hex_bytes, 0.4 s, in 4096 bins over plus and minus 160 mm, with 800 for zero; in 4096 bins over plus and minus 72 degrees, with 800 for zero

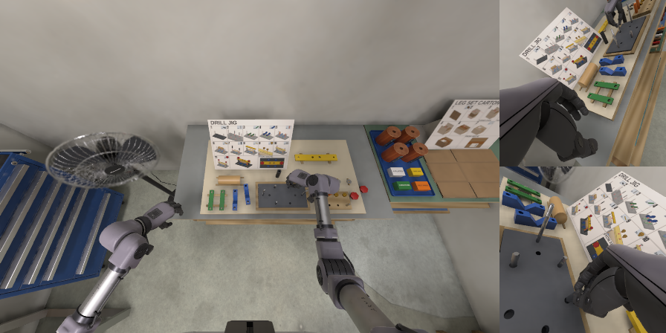R 218 846 274, -7 100 2, -76 -6 64, 0, tips 15 37 124, 21 56 126, 5 48 123, -12 43 55, -28 40 51. L -320 741 90, 0 100 0, -57 0 -82, 39, tips 15 -20 125, 23 -74 125, 5 -75 125, -13 -75 122, -34 -75 110. Base. Head 0 66. Camera 928, 0 91 41, 100 0 0

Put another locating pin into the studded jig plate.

7F27FF86C8107F37FFFFF80080080080080080080080080080080080080080080080080080080080080095B800800800800800800800800800800800800800800800800800800800800
